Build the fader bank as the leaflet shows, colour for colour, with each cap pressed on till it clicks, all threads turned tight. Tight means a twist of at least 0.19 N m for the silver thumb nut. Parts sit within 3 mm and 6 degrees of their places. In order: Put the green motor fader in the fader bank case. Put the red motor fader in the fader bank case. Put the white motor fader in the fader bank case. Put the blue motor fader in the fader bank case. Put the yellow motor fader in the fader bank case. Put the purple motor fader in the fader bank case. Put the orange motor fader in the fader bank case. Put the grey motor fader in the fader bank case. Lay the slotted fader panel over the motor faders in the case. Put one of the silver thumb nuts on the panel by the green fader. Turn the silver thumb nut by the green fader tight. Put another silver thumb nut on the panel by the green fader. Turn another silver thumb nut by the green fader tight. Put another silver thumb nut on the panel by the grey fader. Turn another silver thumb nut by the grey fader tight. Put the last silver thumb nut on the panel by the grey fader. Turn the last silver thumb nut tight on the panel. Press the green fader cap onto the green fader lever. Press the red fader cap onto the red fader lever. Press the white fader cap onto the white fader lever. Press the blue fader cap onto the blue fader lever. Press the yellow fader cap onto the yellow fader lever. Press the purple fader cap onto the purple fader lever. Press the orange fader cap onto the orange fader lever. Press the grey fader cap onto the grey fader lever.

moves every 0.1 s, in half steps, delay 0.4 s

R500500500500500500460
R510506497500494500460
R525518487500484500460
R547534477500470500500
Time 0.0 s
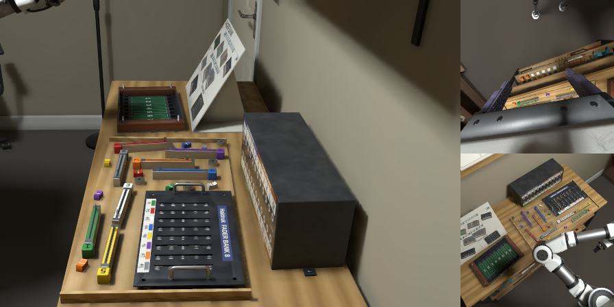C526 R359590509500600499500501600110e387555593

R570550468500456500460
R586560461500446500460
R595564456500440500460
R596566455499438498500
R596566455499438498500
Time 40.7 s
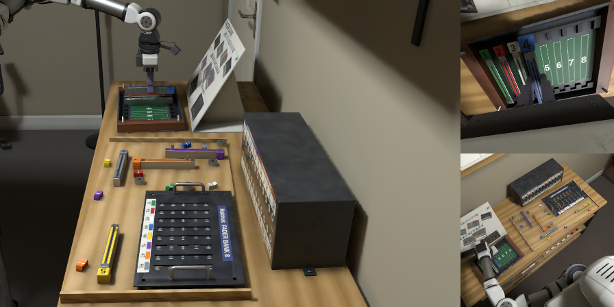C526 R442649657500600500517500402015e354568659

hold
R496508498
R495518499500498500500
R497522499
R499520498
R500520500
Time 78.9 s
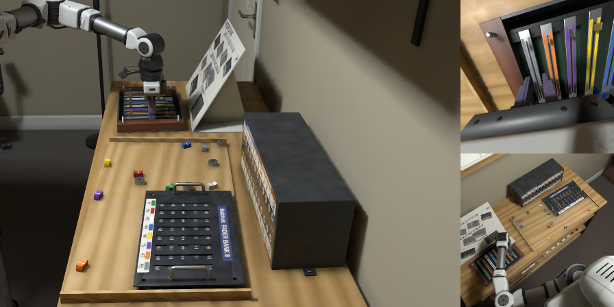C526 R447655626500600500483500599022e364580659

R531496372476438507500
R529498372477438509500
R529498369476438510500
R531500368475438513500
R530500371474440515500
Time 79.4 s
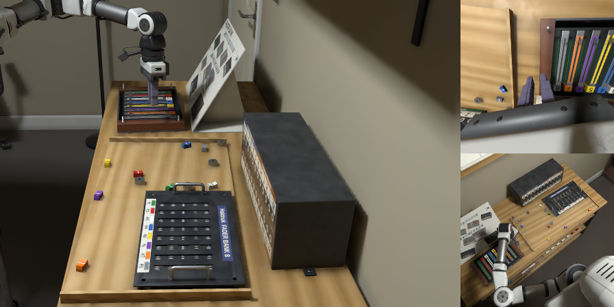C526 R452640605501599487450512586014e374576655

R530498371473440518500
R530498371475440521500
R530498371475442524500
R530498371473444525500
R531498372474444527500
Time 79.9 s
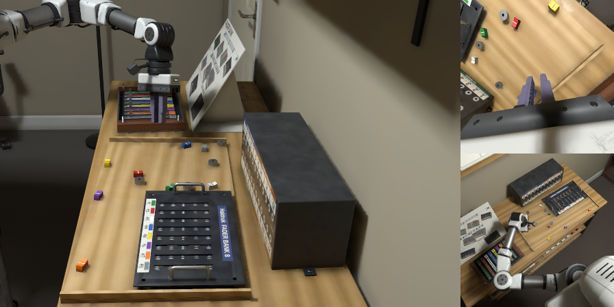C526 R460639569502594466410517541014e391581647

R531498372474446531500
R530498371474448534500
R531498372474448534500
R531498372475450536500
R531496372474452539500
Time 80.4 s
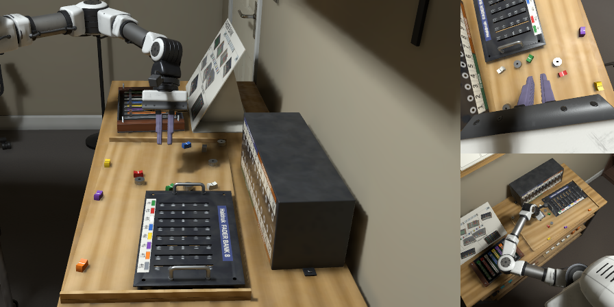C526 R468638534503584446401495486014e409585632

R531498372473454541500
R531498372472456542500
R531496372473458544500
R533496374474460546500
R533496374473462549500
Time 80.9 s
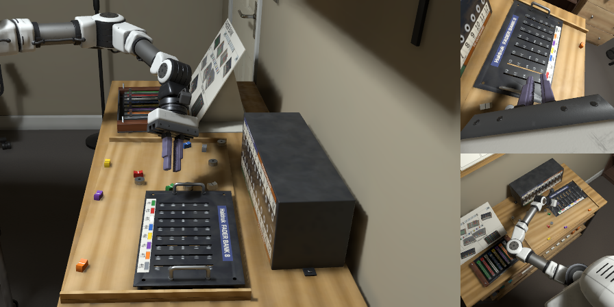C526 R476637498504570429426455451014e423590612

R533496374472464551500
R530506385475470545500
R525526409479476536500
R517542441486484524500
R507550477
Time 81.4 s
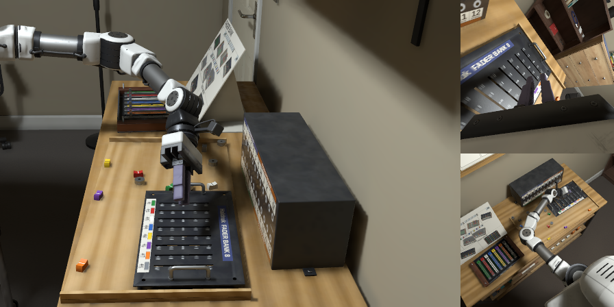C526 R484636464505553415475418448014e430599585

R503540498
R502520503
hold
hold
R501506486498500501500
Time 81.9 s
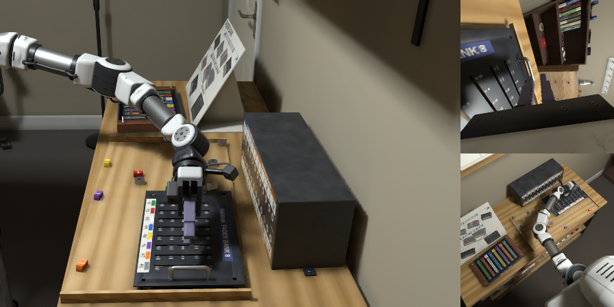C526 R489645446506543410503410457014e429609570

R501512474
R500516472
R502510476
R502510476
R503510477
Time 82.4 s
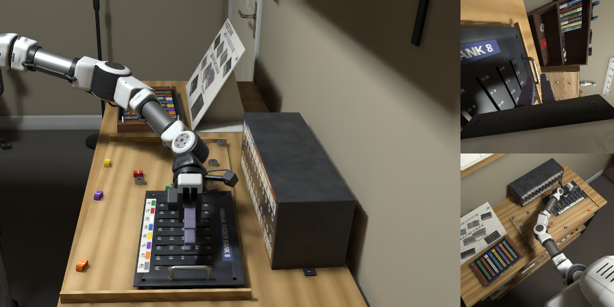C526 R489647445506542409504409458014e429610567

R502512476
R502512471
R502514468
R504516467
R502516471507500500500
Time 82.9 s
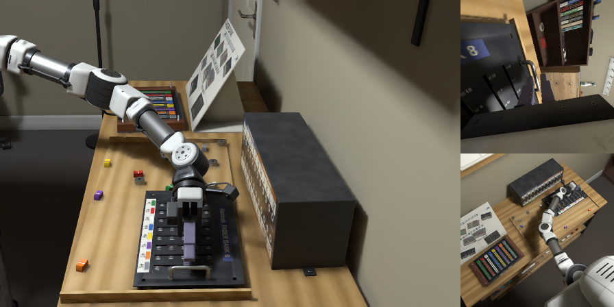C526 R489650438506542410503409458014e428612559

R501514478514500501500
R503508489512498500500
R501506495504498500486
hold
hold
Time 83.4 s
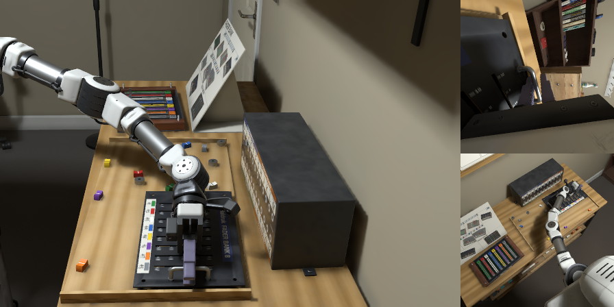C526 R490654430506545411504411455014e425611546

hold
hold
hold
hold
hold
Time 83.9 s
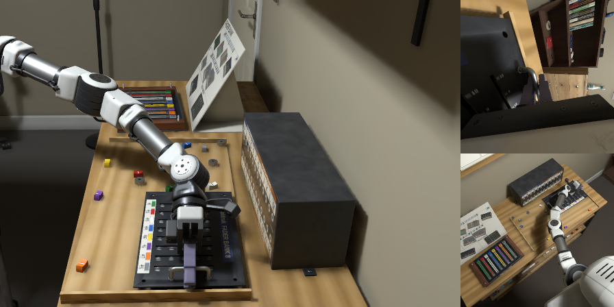C526 R490655429507548413505413452007e425610545

R499498498509502499500
R500494500519502500500
R501494502526500501500
R503494505528500500500
R501494506528500500500
R501492506525498499500
